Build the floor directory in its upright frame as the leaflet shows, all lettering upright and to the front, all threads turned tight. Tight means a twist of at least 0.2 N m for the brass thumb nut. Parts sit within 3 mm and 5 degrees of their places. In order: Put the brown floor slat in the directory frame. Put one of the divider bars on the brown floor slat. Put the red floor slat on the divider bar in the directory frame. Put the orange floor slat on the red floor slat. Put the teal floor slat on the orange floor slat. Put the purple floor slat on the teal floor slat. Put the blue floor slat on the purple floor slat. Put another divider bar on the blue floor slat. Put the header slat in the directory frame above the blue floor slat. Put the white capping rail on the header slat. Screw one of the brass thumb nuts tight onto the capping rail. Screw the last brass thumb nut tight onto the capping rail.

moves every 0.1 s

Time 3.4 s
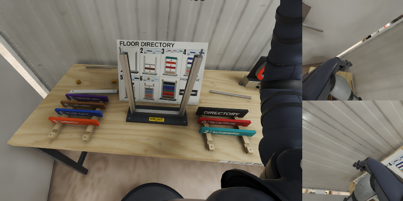C549 R521506359404507528529535589096t515488623i521606624m504606625r487607622l472604602e596566319 L398505291524512596593468481096t515512623i521394624m504394625r487393622l472396602e361548214 E483549

hold
hold
Li501500500r500511501l500502501
Li502500500m501500500r500542494l502524507
Li502500500m502500500r502563467l506554496
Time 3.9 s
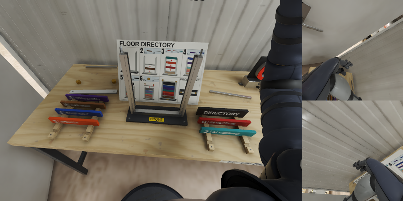C549 R521506359404507528529535589096t515488623i521606624m504606625r487607622l472604602e596566319 L398505291524512596593468481096t515512623i523395624m505394625r487426619l473413608e361548214 E483549

Lr503549448l507560467
Ll504536455
Ll501509467
Lr500500496l500499486
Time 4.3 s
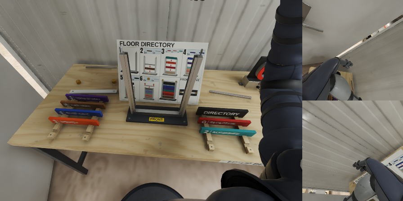C549 R521506359404507528529535589096t515488623i521606624m504606625r487607622l472604602e596566319 L398505291524512596593468481096t515512623i523394624m506394625r490461570l478462564e361548214 E483549

Lr500499495l501499494
hold
Ri501500500r500489501l500498501 Lr500500498
Ri502500500m501500500r500458494l502476507 Lr500500499
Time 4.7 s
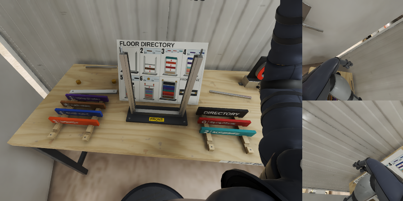C549 R521506359404507528529535589096t515488623i522605624m504606625r487598623l472602604e596566319 L398505291524512596593468481096t515512623i523394624m506394625r490460567l479461559e361548214 E483549

Rm502500500r502437467l506446496
Rm502500500r503452448l507440467
Ri501500500l505464455
Rl501491467
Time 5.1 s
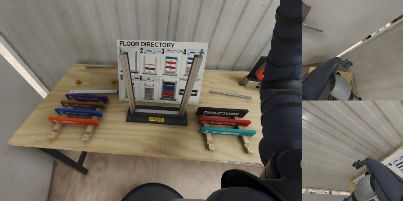C549 R521506359404507528529535589096t515488623i523605624m506606625r490540574l479537575e596566319 L398505291524512596593468481096t515512623i523394624m506394625r490460566l479461559e361548214 E483549

Rl500501486
Rr500500498l500501496
R500498500r500500496l500501497 L500498500
R500494500r500500498e500494500 L500494500e500494500
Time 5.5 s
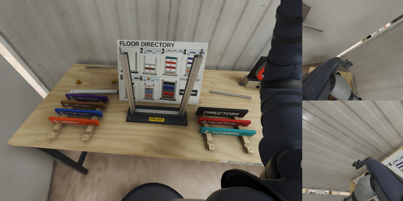C549 R521506359404507528529535589096t515488623i524605624m506606625r490540569l479539561e596566319 L398504291524512596593468481096t515512623i523394624m506394625r490460566l479461559e361547214 E483549

R500488500r500500498e500488500 L500488500e500487498
R500482499e500482500 L500482499e500482499
R500477499e499478501 L501477499e500479505
R500475500e499476501 L500475500e500478507
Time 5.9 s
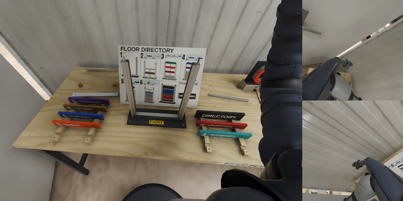C549 R521505359404507528529535589096t515488623i524605624m506606625r490540567l478539560e595566320 L398503291524512596593468481096t515512623i523394624m506394625r490460566l479461559e361548215 E483549

R500475501e499475501 L500475501e500477506
R500477500e500477501 L500477500e499478503
R500480499e500480500 L500480500e500479499
R500480500e500480499 L500480500e500479497
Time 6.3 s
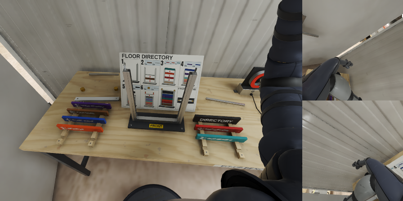C549 R521505359404507528529535589096t515488623i524605624m506606625r490540567l478539560e595566320 L398503292524512596593468481096t515512623i523394624m506394625r490460566l479461559e361548217 E483549

R500478500e500478500 L500477500e500477499
R500479500e500479500 L500478500e500478499
R501479500e500479500 L500479500e500480500
R500481500e501481500 L500481500e499481500
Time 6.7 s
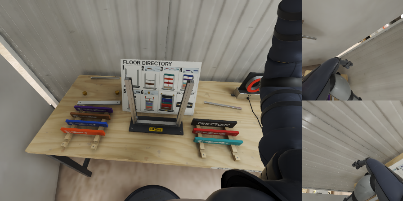C549 R521504359404507528529535589096t515488623i524605624m506606625r490540567l478539560e595565320 L398503292524512596593468481096t515512623i523394624m506394625r490460566l479461559e361548216 E483549

R500481500e500481500 L500481500e500481500
R500481500e500481500 L500481500e500481499
R500481500e500481500 L500481499e500481500
R500480500e500480500 L500481499e500481500
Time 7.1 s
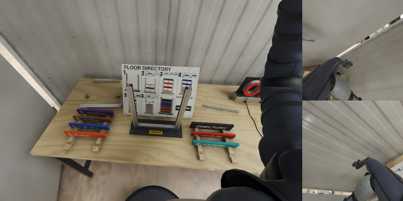C549 R521505360404508528529535589096t515488623i524605624m506606625r490540567l478539560e595565320 L398503291524512596593468481096t515512623i523394624m506394625r490460566l479461559e361548216 E483549

R500479500e500480500 L500480500e500480500
R500481500e501481499 L500480500e500479497
R500485499e503484497 L500484500e500480490
R501491499 L501491500e500487490
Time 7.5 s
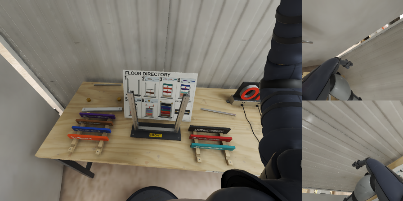C549 R521507359404508528529536589096t515488623i524605624m506606625r490540567l478539560e596567319 L398505292524512596593468481096t515512623i523394624m506394625r490460566l479461559e361549215 E483549

Le500495496
R500499500
L499499501
hold
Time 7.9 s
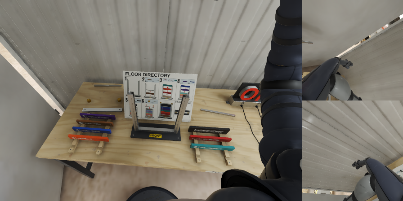C549 R521507359404507528529535589096t515488623i524605624m506606625r490540567l478539560e596566319 L398505292524512596593468481096t515512623i523394624m506394625r490460566l479461559e361548214 E483549

hold
B500500497
B500500486
B500500468
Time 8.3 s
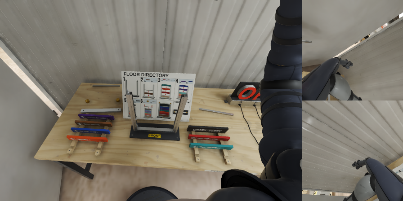C549 R521507359404508528529535589096t515488623i524605624m506606625r490540567l478539560e595566321 L398505291524512596593468481096t515512623i523394624m506394625r490460566l479461559e362548212 E483549

R502500501 L502500501 B500500453
L503499502 B500500448
B500500455
B500500471
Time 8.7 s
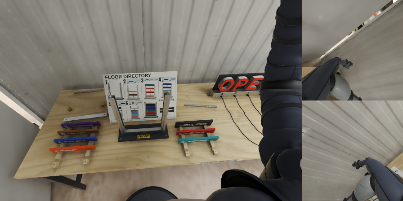C549 R522507359404507528529536589096t515488623i524605624m506606625r490540567l478539560e594566320 L398505292524512596593469481096t515512623i523394624m506394625r490460566l479461559e361548212 E483549

L498500498
R496499499 L496501497
hold
hold
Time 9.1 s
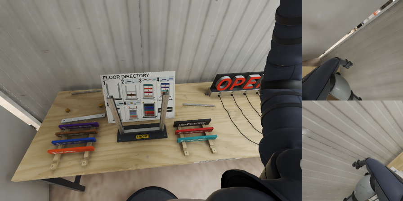C549 R521507360404508528529535589096t515488623i524605624m506606625r490540567l478539560e596566319 L398505291524512596593468481096t515512623i523394624m506394625r490460566l479461559e362548214 E483549

hold
hold
R499500499
R496499497499498502500
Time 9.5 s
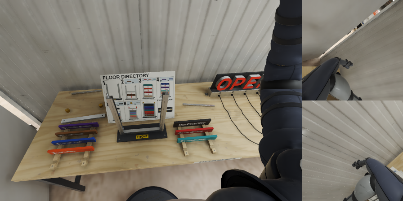C549 R521507359404507528529536589096t515488623i524605624m506606625r490540567l478539560e596566319 L398505291524512596593468481096t515512623i523394624m506394625r490460566l479461559e361548213 E483549

R492498494498496504500e504500498
R490498491498494505500e507498496
R488497487497491507500e506498496
R484497483494489510500e508500495
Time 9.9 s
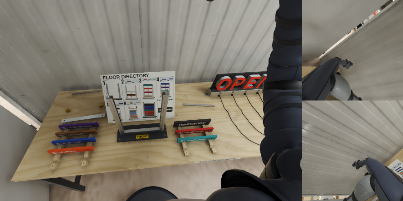C549 R516505354402499517515542590096t515488623i524605624m506606625r490540567l478539560e597566318 L398505291524512596593468481096t515512623i523394624m506394625r490460566l479461559e361548214 E483549

R482496480492487512500e509498494
R481495476489486514500e510497493
R481494472486484516500e511497492
R482493470483482518500e513496490
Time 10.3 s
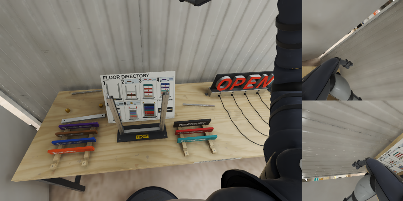C549 R508502343402479498486557581096t515488623i524605624m506606625r490540567l478539560e602565315 L398505291524512596593468481096t515512623i523394624m506394625r490460566l479461559e361548213 E483549

R485491469479481519500e515497489
R489488469475481521500e513496489
R493486471470482522500e514496488
R497484476465482523500e514494487
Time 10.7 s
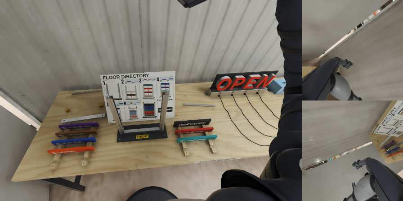C549 R504497332414451488453571552096t515488623i524605624m506606625r490540567l478539560e608563311 L398505291524512596593468481096t515512623i523394624m506394625r490460566l479461559e361548213 E483549

R502481482461482524500e515495486
R507480490458483525500e515495485
R511482500454485526500e515495484
R515484512451487526500e515496484
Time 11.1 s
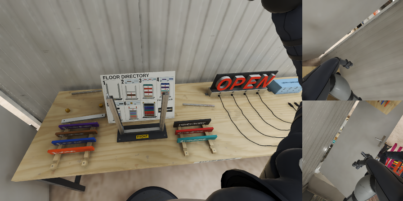C549 R508487329442420517419556486096t515488623i524605624m506606625r490540567l478539560e614560304 L398505291524512596593468481096t515512623i523394624m506394625r490460566l479461559e361548213 E483549

R519489523449489527500e513495484
R522497532447492527500
R525507540446495527500
R528517544446497528500
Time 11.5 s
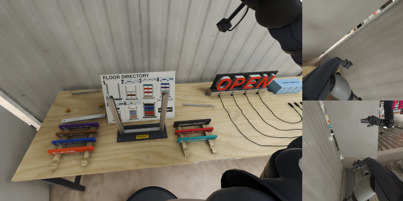C549 R519488346468438571411495455096t515488623i524605624m506606625r490540567l478539560e620557297 L398505291524512596593468481096t515512623i523394624m506394625r490460566l479461559e361548213 E483549

R529528546447500528500
R531540546448504527500
R533549542449507526500
R534557534451510525500
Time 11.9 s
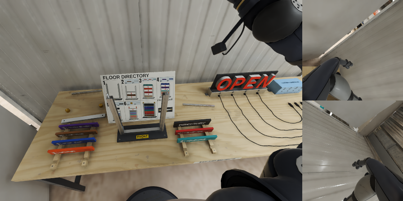C549 R533508365488497599424436488096t515488623i524605624m506606625r490540567l478539560e625555289 L398505291524512596593468481096t515512623i523394624m506394625r490460566l479461559e361548213 E483549

R534562526454512523500
R533564517458514521500
R532563509461516519500
R531561501463517517500
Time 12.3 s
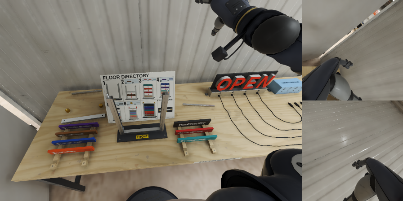C549 R548537371500553585451426546096t515488623i524605624m506606625r490540567l478539560e628552282 L398505291524512596593468481096t515512623i523394624m506394625r490460566l479461559e361548213 E483549

R529557494467517514500
R525551489471516512500
R522544486475515510500
R519537486479513507500e503498493
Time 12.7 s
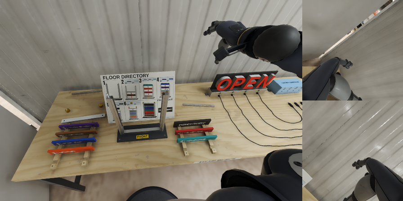C549 R558559365504582556477446581096t515488623i524605624m506606625r490540567l478539560e630549276 L398505291524512596593468481096t515512623i523394624m506394625r490460566l479461559e361548213 E483549

R515530486483511505500e503500495
R511522488487509504500e501500497
R508514491491506503500e501500498
R505508495494503501500
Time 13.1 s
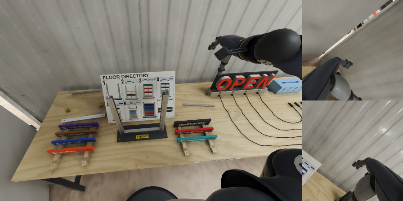C549 R563568360504591542489459590096t515488623i524605624m506606625r490540567l478539560e631549274 L398505291524512596593468481096t515512623i523394624m506394625r490460566l479461559e361548214 E483549

R502503498
hold
hold
hold
R502510503t500504501i500493501m500496500 L500506506499500502500t500496501i500507501m500504500
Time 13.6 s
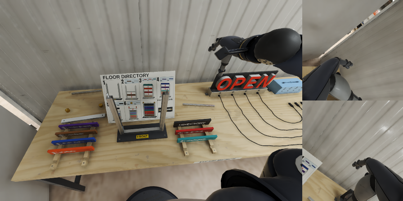C549 R563569360505592540490461591096t515488623i524605624m506606625r490540567l478539560e631549274 L398505291524512596593468481096t515512623i523394624m506394625r490460566l479461559e361548214 E483549

R505522507500501501500t500512501i500485501m500488500 L500513513497500504500t500488501i500515501m500512500
R509535511499502501500t500511501i500486500m500488500 L501518519493500508500i500514500m500512500
R511544514498502501500t500512500i500489500m500488500 L501520522489500510500t500487500i501511500m500512500
R512550516499502500500t500512500i500488500m500488500 L501519521486499511500t500488500i501512500m500512500
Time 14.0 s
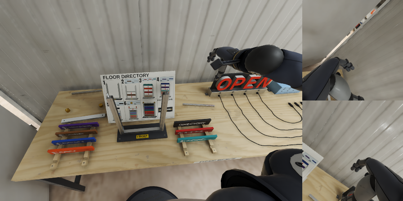C549 R566582364504592538492462592075t515501624i524589625m506593625r490540567l478539560e631548273 L398512298522523595596476483075t515499624i523411625m506407625r490460566l479461559e361549220 E483549

R512552516500503500500t500513500i500487500m500488500 L501517519485499512500t500487500i500513500m500512500
R512552515502503500500t500512500i500488500m500488500 L502515517484499512500t500487500i500512500m500512500e502489525
R512552515504503500500t500511500i500488500m500488500 L502515515484500511500t500489500i500512500m500512500e503484515
R512552515504503500500t500510500i500495500m500488500 L501515513485500511500t500490500i500511500m501512500e503483509
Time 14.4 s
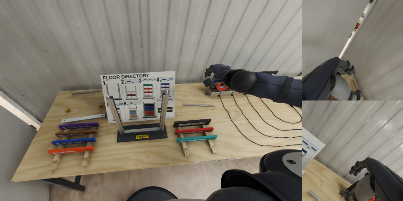C549 R572604370506591540496460592043t515516624i524572626m506577625r490540567l478539560e630552277 L399520305516548587599490488042t515483624i524428625m506423625r490460566l479461559e362545230 E483549

R511552515502504500500t500509500i500495500m500495500 L501516513485501512500t500491500i500505500m501511500e504484510
R511551517497504501500t500503500m500495500 L501516515484501512500t500492500i500503500m500505500e504483511
R512551518491503502500t500503500 L501518515485502512500t500497500m500504500e505483509
R512548518486503503500t500502499i500498499m500498499r500500499 L502520515485503512500t500501500m500501500e505484508
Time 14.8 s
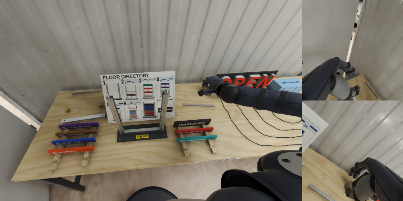C549 R577627377507593536501464593030t515524625i524568625m506569625r490540567l478539560e627560284 L399528311507568573599505487025t515474624i524434625m506433625r490460566l479461559e364538234 E483549

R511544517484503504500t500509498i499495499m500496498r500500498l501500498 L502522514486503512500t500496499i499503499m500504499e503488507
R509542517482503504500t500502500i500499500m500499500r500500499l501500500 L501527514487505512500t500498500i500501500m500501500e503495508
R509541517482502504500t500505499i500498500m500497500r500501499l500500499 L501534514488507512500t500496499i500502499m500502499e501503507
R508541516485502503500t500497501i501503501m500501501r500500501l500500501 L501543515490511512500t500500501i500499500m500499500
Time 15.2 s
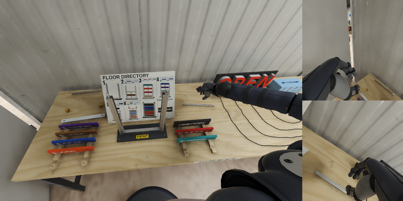C549 R581646384502599510506490599022t515529624i523565625m506566625r490540565l479539559e620568293 L399540317498581558596519477020t515471624i524436625m506436625r490460566l479461559e365535237 E483549

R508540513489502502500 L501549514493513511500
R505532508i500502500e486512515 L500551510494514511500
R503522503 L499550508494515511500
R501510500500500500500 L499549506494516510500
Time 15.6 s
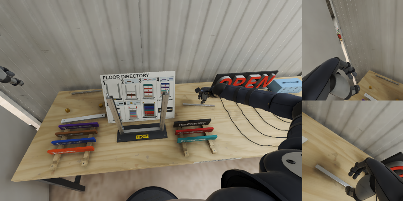C549 R583660387500600500508500600025t515527624i524567625m506567625r490540566l479539560e615574299 L399562322495586550584531456022t515472625i523435625m506435625r490460566l479461559e363544234 E483549

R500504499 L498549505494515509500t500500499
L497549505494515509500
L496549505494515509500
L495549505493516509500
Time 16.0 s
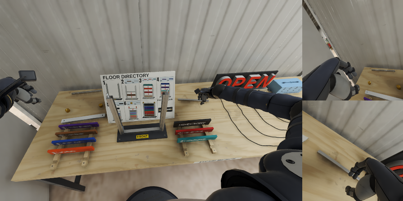C549 R583661387500600500508500600026t515526624i524567625m506567625r490540566l479539560e614574300 L398583324493590543567536436022t515472624i523435625m506435625r490460566l479461559e362552229 E483549

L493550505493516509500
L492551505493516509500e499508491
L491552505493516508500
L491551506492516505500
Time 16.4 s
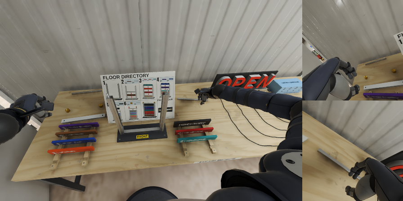C549 R583661387500600500508500600026t515526624i524567625m506567625r490540566l479539560e614574300 L395602325490593536548536420022t515472624i523435625m506435625r490460566l479461559e361556225 E483549

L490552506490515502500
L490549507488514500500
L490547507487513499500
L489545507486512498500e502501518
